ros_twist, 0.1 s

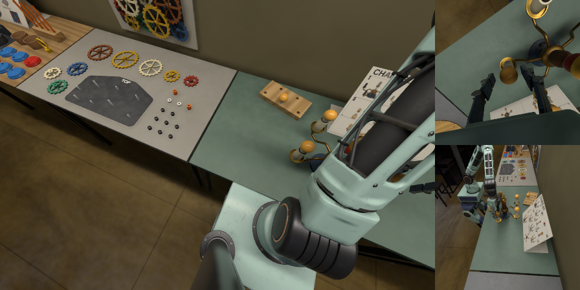R 331 -326 179, 0 0 -100, 23 97 0, 69. Base. Camera -24 160 683, 40 18 -90, 42 -91 0

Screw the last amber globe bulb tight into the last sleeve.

twist: {linear: {x: 0.001, y: 0.001, z: 0.006}, angular: {x: -0.02, y: 0.02, z: 2.03}}
gripper: {position: 0.070}
cmd_vel: {linear: {x: 0.000, y: 0.000}, angular: {z: 0.00}}
